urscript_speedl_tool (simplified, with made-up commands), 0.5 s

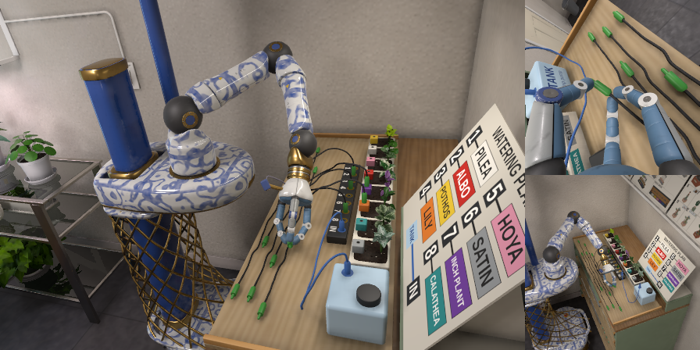R 0 601 725, -23 65 -72, -1 74 67, 23, tips 0 -39 147, 9 5 147, -9 5 147. Base. Camera 661, -6 50 87, 99 11 0

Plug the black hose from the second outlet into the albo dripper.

speedl(in_tool([0.000, 0.000, 0.000, 0.00, 0.00, 0.00]), a=5)
rq_move(226)
set_thumb([0.000, 0.022, 0.004])
set_index([0.000, 0.000, 0.000])
set_middle([0.000, 0.000, 0.000])
set_base([0.000, 0.000, 0.000])
